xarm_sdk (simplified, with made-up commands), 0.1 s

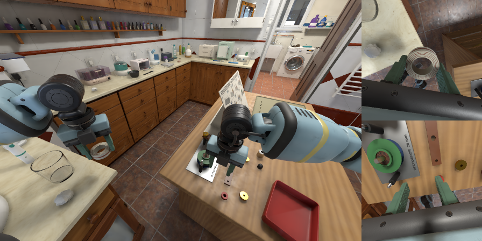R 471 -88 93, 0 0 -100, -36 -93 0, 52. L 430 317 161, 0 -1 -100, 63 -77 0, 56. Base. Head 9 37. Camera 213 13 486, 79 12 -60, 15 -99 0
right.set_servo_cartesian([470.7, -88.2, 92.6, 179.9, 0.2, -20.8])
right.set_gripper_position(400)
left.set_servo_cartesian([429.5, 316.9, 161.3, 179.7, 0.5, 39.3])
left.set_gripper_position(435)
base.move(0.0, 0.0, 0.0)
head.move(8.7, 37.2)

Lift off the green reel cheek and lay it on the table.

right.set_servo_cartesian([515.7, -64.1, 106.7, 179.9, 0.1, -20.8])
left.set_servo_cartesian([429.6, 316.7, 161.0, 179.7, 0.5, 39.3])
left.set_gripper_position(375)
base.move(-0.1, -0.2, 0.0)
